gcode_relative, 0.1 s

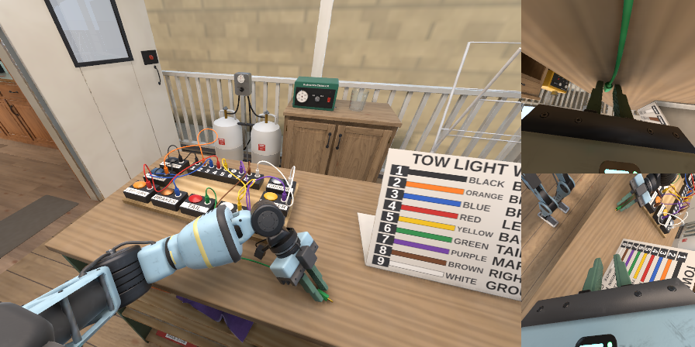R 421 -347 1112, 10 58 -81, 57 63 52, 21. L 437 -34 876, -22 -67 -70, 94 -33 2, 19. Base. Head 17 35. Camera 182 26 1363, 78 24 -58, 30 -96 0

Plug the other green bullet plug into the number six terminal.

T2 G91 G1 X0.0 Y0.0 Z0.0 A0.0 B0.0 C0.0 S0.0
